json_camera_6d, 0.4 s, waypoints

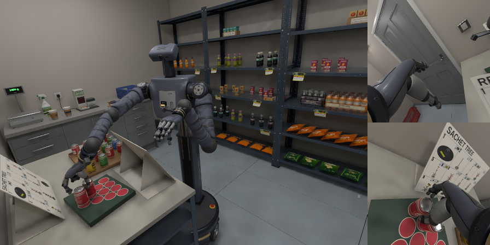R -498 312 941, 9 94 34, -94 19 -27, 62, tips 15 8 125, 24 85 126, 6 85 125, -10 40 62, -22 39 57. L -90 79 873, -18 96 -19, 42 25 87, 96, tips 15 12 123, 21 -106 124, 4 -106 125, -13 -107 122, -28 -104 102. Base. Camera 694, -9 -93 -34
{"right": {"position": [-0.498, 0.312, 0.941], "rotation": [0.315, 0.297, -0.901, -0.945, 0.190, -0.267], "gripper": 0.062, "thumb": [0.015, 0.008, 0.125], "index": [0.024, 0.085, 0.126], "middle": [0.006, 0.085, 0.125], "ring": [-0.010, 0.040, 0.062], "little": [-0.022, 0.039, 0.057]}, "left": {"position": [-0.090, 0.079, 0.873], "rotation": [-0.888, -0.082, 0.452, 0.421, 0.250, 0.872], "gripper": 0.096, "thumb": [0.015, 0.012, 0.123], "index": [0.021, -0.106, 0.124], "middle": [0.004, -0.106, 0.125], "ring": [-0.013, -0.107, 0.122], "little": [-0.028, -0.104, 0.102]}, "base": [0.000, 0.000, 0.000]}

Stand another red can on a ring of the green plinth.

{"right": {"position": [-0.501, 0.292, 0.934], "rotation": [0.314, 0.299, -0.901, -0.945, 0.191, -0.266], "gripper": 0.062, "thumb": [0.015, 0.008, 0.124], "index": [0.024, 0.085, 0.126], "middle": [0.006, 0.084, 0.125], "ring": [-0.010, 0.040, 0.066], "little": [-0.021, 0.039, 0.059]}, "left": {"position": [-0.090, 0.079, 0.873], "rotation": [-0.889, -0.081, 0.452, 0.421, 0.248, 0.873], "gripper": 0.096, "thumb": [0.015, 0.012, 0.123], "index": [0.021, -0.106, 0.124], "middle": [0.004, -0.106, 0.125], "ring": [-0.013, -0.107, 0.122], "little": [-0.028, -0.104, 0.102]}, "base": [0.000, 0.000, 0.000]}
